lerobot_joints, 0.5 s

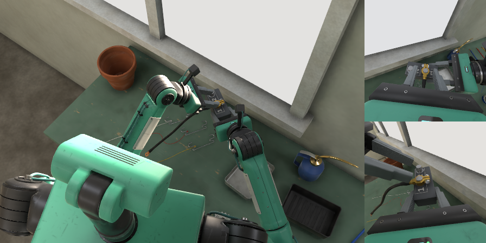R joints 8 25 -18 128 -151 63 2, 563 -144 237, 74 46 -50, 53 -85 0, 50. L joints 28 -9 -28 110 26 -90 166, 574 -107 303, 41 -65 -64, -84 -54 0, 41. Torso joints 802. Base. Camera -120 -200 1409, 47 13 -87, 21 -98 -4
{"right_j1.pos": 7.8, "right_j2.pos": 24.6, "right_j3.pos": -17.7, "right_j4.pos": 127.6, "right_j5.pos": -151.1, "right_j6.pos": 63.1, "right_j7.pos": 1.9, "right_grip.pos": 45, "left_j1.pos": 28.3, "left_j2.pos": -8.8, "left_j3.pos": -28.4, "left_j4.pos": 110.1, "left_j5.pos": 25.6, "left_j6.pos": -90.4, "left_j7.pos": 165.8, "left_grip.pos": 37, "t1.pos": 802.3, "forward.pos": 0.0, "left.pos": 0.0, "turn_left.pos": 0.0}

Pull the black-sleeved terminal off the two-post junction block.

{"right_j1.pos": 7.6, "right_j2.pos": 24.6, "right_j3.pos": -17.6, "right_j4.pos": 127.7, "right_j5.pos": -150.9, "right_j6.pos": 62.7, "right_j7.pos": 1.9, "right_grip.pos": 36, "left_j1.pos": 26.7, "left_j2.pos": -9.6, "left_j3.pos": -29.6, "left_j4.pos": 107.0, "left_j5.pos": 23.7, "left_j6.pos": -86.9, "left_j7.pos": 165.1, "left_grip.pos": 37, "t1.pos": 802.4, "forward.pos": 0.0, "left.pos": 0.1, "turn_left.pos": 0.0}
